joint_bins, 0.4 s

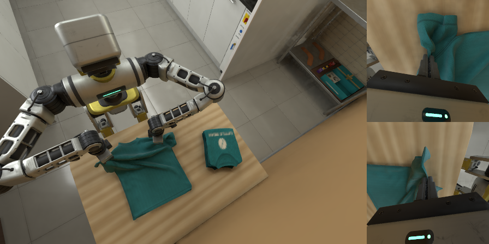R joints 93 46 -88 137 -86 92 -13, 284 -137 927, 1 -1 -100, -97 -25 0, 3. L joints 100 35 -118 132 -99 71 166, 289 123 833, 0 6 -100, 93 -36 -2, 3. Torso joints 363. Base. Camera 573 -14 1768, -30 30 -91, 48 87 12

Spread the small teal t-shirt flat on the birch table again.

119 118 114 126 110 132 133 11 127 130 127 130 125 126 129 10 128 128 128 128
